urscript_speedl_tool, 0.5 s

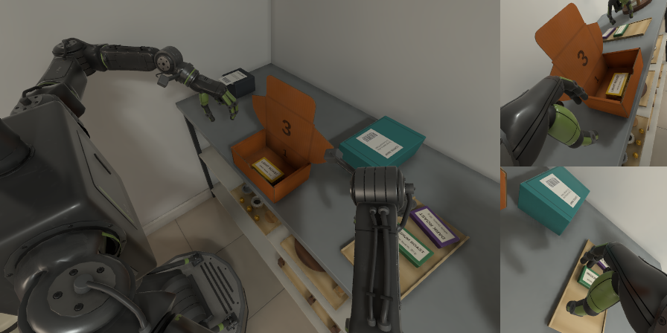R 248 494 273, -1 100 1, 84 1 54, 71, tips 15 4 125, 24 90 126, 6 90 126, -10 40 66, -22 39 59. L -124 453 615, 19 97 -17, -97 21 14, 57, tips 15 -11 125, 24 -83 126, 6 -83 125, -10 -40 66, -22 -40 59. Base. Camera 1428, -5 75 65, 100 7 0

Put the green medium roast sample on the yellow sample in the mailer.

speedl(in_tool([-0.159, 0.114, 0.062, 0.00, 0.00, 0.03]), a=5) # right
rq_move(66) # right
set_thumb([0.000, 0.000, 0.000]) # right
set_index([0.000, 0.000, 0.000]) # right
set_middle([0.000, 0.000, 0.000]) # right
set_ring([0.000, 0.000, 0.000]) # right
set_little([0.000, 0.000, 0.000]) # right
speedl(in_tool([0.000, -0.001, 0.000, 0.00, 0.00, 0.00]), a=5) # left
rq_move(103) # left
set_thumb([0.000, 0.000, 0.000]) # left
set_index([0.000, 0.000, 0.000]) # left
set_middle([0.000, 0.000, 0.000]) # left
set_ring([0.000, 0.000, 0.000]) # left
set_little([0.000, 0.000, 0.000]) # left
set_base([0.000, 0.000, 0.000])
